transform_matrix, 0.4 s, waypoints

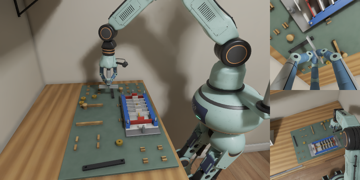R 528 -139 963, 5 0 -100, 87 50 4, 0, tips 0 -6 145, 9 5 146, -6 3 144. Base. Camera 524 690 1353, -14 -87 -47, -99 15 2
matrix: -0.497 0.866 0.046 0.528 0.867 0.498 0.002 -0.139 -0.021 0.041 -0.999 0.963; gripper: 0.000; thumb: 0.000 -0.006 0.145; index: 0.009 0.005 0.146; middle: -0.006 0.003 0.144
base: 0.000 0.000 0.000

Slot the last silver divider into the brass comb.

matrix: -0.495 0.866 0.075 0.444 0.868 0.496 0.006 0.001 -0.032 0.068 -0.997 0.963; gripper: 0.021; thumb: 0.000 0.013 0.132; index: -0.018 -0.011 0.125; middle: 0.018 -0.010 0.125
